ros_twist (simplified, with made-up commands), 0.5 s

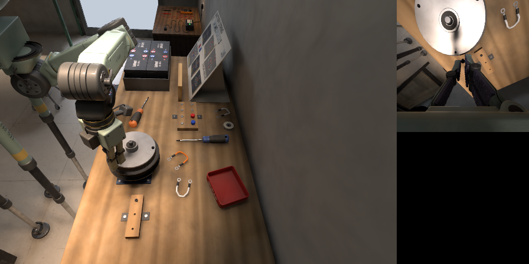R 524 -397 150, 0 0 -100, 72 -69 0, 8. Camera 649 -766 636, 18 66 -73, 98 -19 7

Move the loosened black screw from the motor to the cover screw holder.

twist: {linear: {x: 0.027, y: -0.088, z: -0.020}, angular: {x: 0.01, y: 0.00, z: -1.95}}
gripper: {position: 0.005}
